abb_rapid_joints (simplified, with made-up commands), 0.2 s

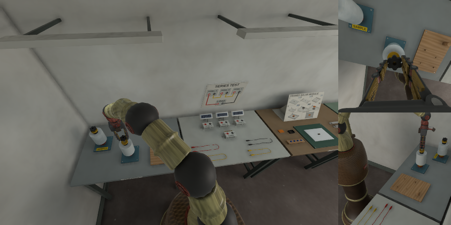R joints -27 33 33 61 0 53 -158, 661 318 284, -1 -1 -100, 9 -100 1, 44. Torso joints 411. Camera 57 171 1102, 65 -23 -73, -33 -94 1
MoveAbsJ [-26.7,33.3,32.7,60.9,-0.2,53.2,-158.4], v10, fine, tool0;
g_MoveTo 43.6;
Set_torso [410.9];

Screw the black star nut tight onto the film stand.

MoveAbsJ [-26.8,33.8,32.7,60.7,0.0,52.7,-158.3], v30, fine, tool0;
g_MoveTo 34.2;
